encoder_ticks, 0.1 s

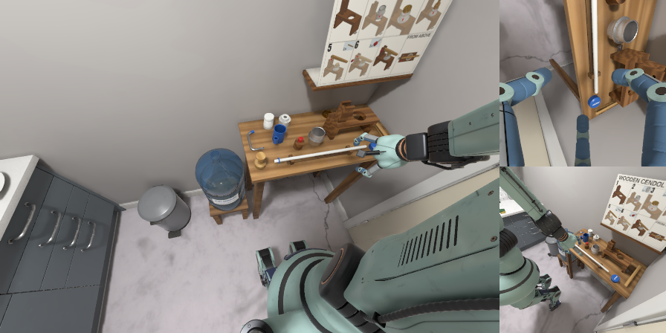R joints 52 -5 140 59 29 -63, 279 -241 208, 47 -10 -88, 68 -59 43, 80, tips 0 -50 147, 41 24 147, -41 24 147. Torso joints 253. Base. Camera 39 197 685, 50 -10 -86, -20 -98 0
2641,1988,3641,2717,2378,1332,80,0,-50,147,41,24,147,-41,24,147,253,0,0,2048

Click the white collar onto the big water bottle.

2507,1997,3624,2622,2258,1426,66,0,-41,146,32,19,145,-32,19,145,253,0,0,2048
